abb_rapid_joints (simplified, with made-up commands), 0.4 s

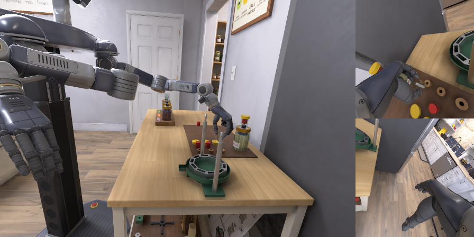R joints -11 78 84 132 -47 -107 -92, 321 -399 208, 0 0 -100, 96 -30 0, 96, tips 15 -12 123, 21 106 124, 4 106 125, -13 107 122, -28 104 102. L joints 22 73 -73 43 65 -51 1, 724 175 110, 0 0 -100, -95 30 0, 25, tips 15 -26 124, 25 -66 125, 5 -66 125, -10 -41 61, -21 -40 55. Torso joints 592. Base. Camera 661 -646 406, -19 94 -28, 98 21 5
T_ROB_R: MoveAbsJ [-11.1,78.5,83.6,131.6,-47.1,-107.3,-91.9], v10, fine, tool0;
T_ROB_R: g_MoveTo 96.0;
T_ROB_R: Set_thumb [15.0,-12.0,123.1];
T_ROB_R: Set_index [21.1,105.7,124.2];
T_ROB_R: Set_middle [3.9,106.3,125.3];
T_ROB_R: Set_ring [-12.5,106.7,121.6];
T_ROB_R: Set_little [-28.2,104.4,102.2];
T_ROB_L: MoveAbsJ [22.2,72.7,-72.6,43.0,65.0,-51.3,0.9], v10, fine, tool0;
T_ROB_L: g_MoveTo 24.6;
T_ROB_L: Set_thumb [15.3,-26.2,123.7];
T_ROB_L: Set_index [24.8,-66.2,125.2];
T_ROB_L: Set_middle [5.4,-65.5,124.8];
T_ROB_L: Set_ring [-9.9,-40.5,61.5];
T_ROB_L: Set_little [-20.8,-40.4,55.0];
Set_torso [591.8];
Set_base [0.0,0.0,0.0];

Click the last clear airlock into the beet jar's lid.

T_ROB_R: MoveAbsJ [-11.1,78.4,83.6,131.5,-47.1,-107.2,-91.9], v10, fine, tool0;
T_ROB_R: Set_thumb [14.9,-12.0,123.1];
T_ROB_L: MoveAbsJ [39.6,71.0,-76.3,69.6,51.1,-62.1,27.7], v300, fine, tool0;
T_ROB_L: g_MoveTo 9.8;
T_ROB_L: Set_thumb [19.1,-59.5,110.2];
T_ROB_L: Set_index [21.9,-49.7,119.6];
T_ROB_L: Set_middle [5.2,-49.2,117.6];
T_ROB_L: Set_ring [-9.8,-41.5,57.8];
T_ROB_L: Set_little [-21.0,-40.7,52.4];
Set_base [0.0,-0.2,0.0];
